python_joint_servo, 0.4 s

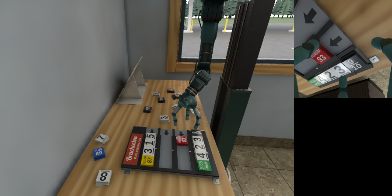R joints -78 -13 121 -32 -77 -117, 190 287 73, -1 22 -98, -95 -30 -6, 103, tips 0 -57 153, 57 33 153, -49 28 153. Torso joints 812. Base. Camera 300 976 573, 12 -88 -47, -99 -13 -1
arm.servo_j([-1.367, -0.219, 2.108, -0.564, -1.337, -2.036])
arm.gripper.move(0.103)
arm.move_thumb(0.000, -0.057, 0.153)
arm.move_index(0.057, 0.033, 0.153)
arm.move_middle(-0.049, 0.028, 0.153)
torso.move(0.812)
base.move(0.000, 0.000, 0.000)

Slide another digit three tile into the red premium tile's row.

arm.servo_j([-0.996, -0.303, 2.186, -0.518, -1.404, -2.064])
arm.gripper.move(0.098)
arm.move_thumb(0.000, -0.058, 0.153)
arm.move_index(0.049, 0.029, 0.153)
arm.move_middle(-0.049, 0.029, 0.153)
